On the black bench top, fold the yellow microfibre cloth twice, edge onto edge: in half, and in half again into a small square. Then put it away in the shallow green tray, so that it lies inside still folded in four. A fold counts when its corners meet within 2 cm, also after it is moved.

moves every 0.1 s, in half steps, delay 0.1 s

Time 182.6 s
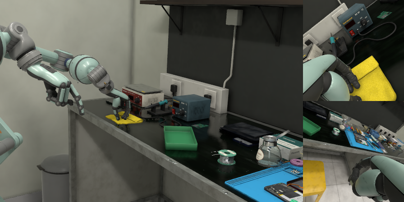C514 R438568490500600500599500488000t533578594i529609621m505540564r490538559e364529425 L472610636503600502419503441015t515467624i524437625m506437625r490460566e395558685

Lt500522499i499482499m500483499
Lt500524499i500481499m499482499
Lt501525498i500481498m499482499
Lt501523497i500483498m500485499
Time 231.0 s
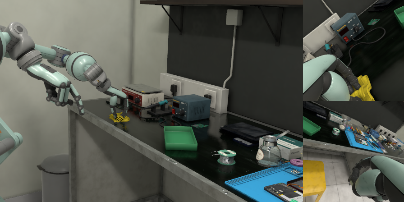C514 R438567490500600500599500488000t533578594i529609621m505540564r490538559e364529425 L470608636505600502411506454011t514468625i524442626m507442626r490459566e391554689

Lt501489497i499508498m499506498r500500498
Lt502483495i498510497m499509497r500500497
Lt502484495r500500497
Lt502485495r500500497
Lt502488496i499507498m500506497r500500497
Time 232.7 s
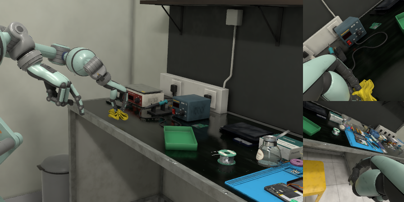C514 R438568490500600500599500488000t533578594i529609621m505540564r490538559e364529425 L470601636504600502411505454006t514466625i524446626m506445626r490458558e391551689

Lm500502499r500501503
Lr500501503
Lt501495499
Lr500500502
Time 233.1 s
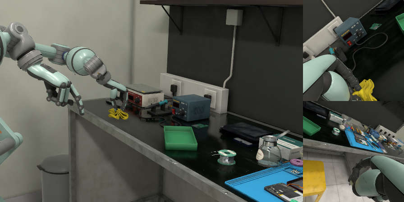C514 R438568490500600500599500488000t533578594i529609621m505540564r490538559e364529425 L470600636504600502411505454006t514467625i524446626m506445626r490459563e391551689

hold
Lt501496499
L500496500r500500501
L503490497e524510484
L510480487e532512478
L519468477
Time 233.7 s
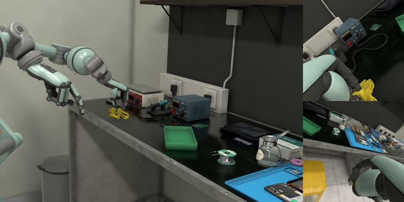C514 R438568490500600500599500488000t533578594i529609621m505540564r490538559e364529425 L471599634504600502411505454007t514467625i524446626m506445626r490459564e393551688

L530460468502502499500r500501501
L541466457502508499500
L551472446500512500500
L561482438500518500500
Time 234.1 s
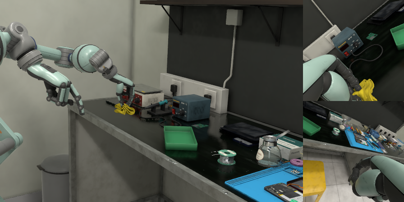C514 R438568490500600500599500488000t533578594i529609621m505540564r490538559e364529425 L480592626504600502409505459007t514467625i524446626m506445626r490460565e402555681

L565490432500520500500
L566492429499522498500
L566492429499522498500
L567492431499522498500e559504424
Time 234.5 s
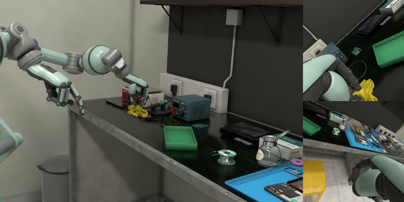C514 R438568490500600500599500488000t533578594i529609621m505540564r490538559e364529425 L494590611504600502404505473007t515467625i524446626m506445625r490460565e414559668

L566494429499522498500
L565492432499522498500
L563494433499522498500
L561500438499518498500
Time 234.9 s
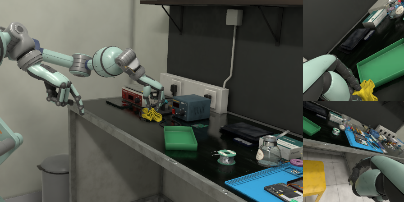C514 R438568490500600500599500488000t533578594i529609621m505540564r490538559e364529425 L509589597504600501401504489006t515467625i524446626m506446625r490460565e424558653

L555506440499514498500
L549512447499510498500
L545516451499508498500
L542518455499508498500
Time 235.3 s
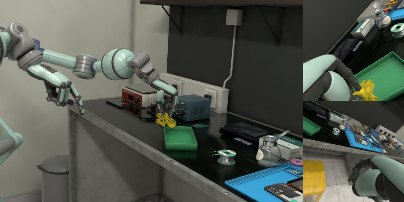C514 R438568490500600500599500488000t533578594i529609621m505540564r490538559e364529425 L521591585504600500400504497006t515467625i524446626m506446625r490460565e430557639

L535516459499506498500
L525510472499504498500
L513504484
L502500495
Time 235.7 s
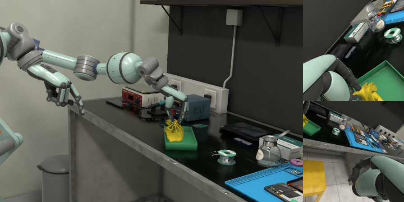C514 R438568490500600500599500488000t533578594i529609621m505540564r490538559e364529425 L527594578505600500400505501006t515467625i524446626m506446625r490460565e432556629

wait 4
L496498500
hold
hold
L497498499
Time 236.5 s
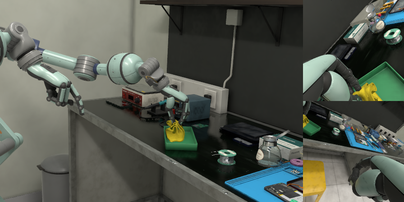C514 R438568490500600500599500488000t533578594i529609621m505540564r490538559e364529425 L527594578505600500400505501006t515467625i524446626m506446625r490460565e432556629

L499502498500496500500
L502506499500494500500
L502510499500494500500
L502514499500496500500
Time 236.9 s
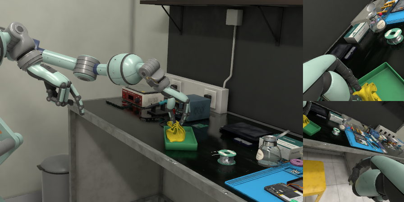C514 R438568490500600500599500488000t533578594i529609621m505540564r490538559e364529425 L528596578505600500400505498006t515467625i524446626m506446625r490460565e433556627

L497516499500496500500
L496518502
L496518500
L496518500
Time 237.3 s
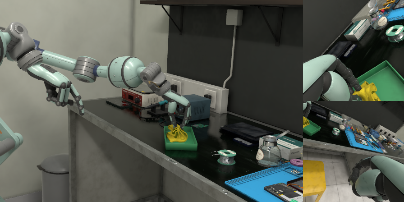C514 R438568490500600500599500488000t533578594i529609621m505540564r490538559e364529425 L529600577505600500400505495006t515467625i524446626m506446625r490460565e432558625

L496516500
L496512500
L494506500
L494502500
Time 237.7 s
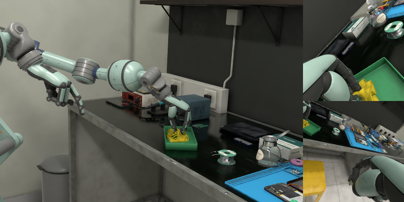C514 R438568490500600500599500488000t533578594i529609621m505540564r490538559e364529425 L529603577505600500400505495006t515467625i524446626m506446625r490460565e432559624

hold
hold
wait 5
L496502500
L496508500
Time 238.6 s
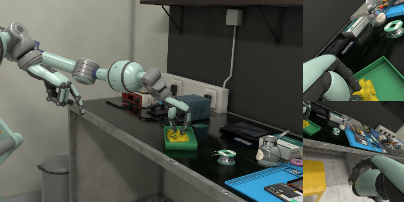C514 R438568490500600500599500488000t533578594i529609621m505540564r490538559e364529425 L529603577505600500400505495006t515467625i524446626m506446625r490460565e432559624

L493512499
L493510499
L496506500
hold
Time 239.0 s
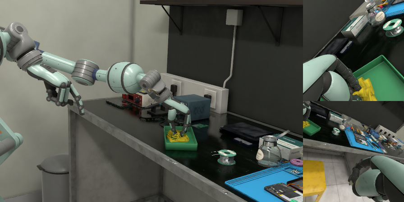C514 R438567490500600500599500488000t533578594i529609621m505540564r490538559e364529425 L529605576505600500400505496006t515467625i524446626m506446625r490460565e432560624

hold
L494504502
Lt499505499i499497500m499497500
hold
Lt499507500m499497500
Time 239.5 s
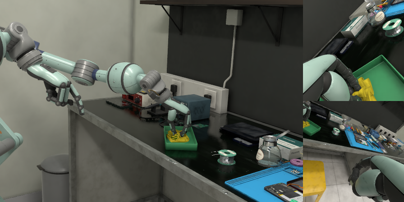C514 R438567490500600500599500488000t533578594i529609621m505540564r490538559e364529425 L529605576505600500400505496010t515469624i523444626m506444625r490460565e432560624

L494502502t499509500i499497500m499497500
Lt499509500i499497500m499497500
Lm499496500
Lt500503500i499497500m499496500
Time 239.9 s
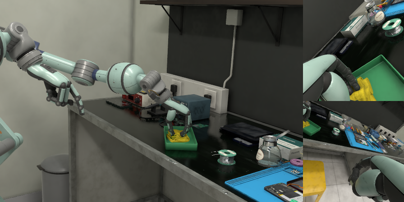C514 R438568490500600500599500488000t533578594i529609621m505540564r490538559e364529425 L529606576505600500400505496021t513478624i522442625m504442624r490460565e432560624

Li499497500m500495501
Li499497500
Li500497500
Li500497500
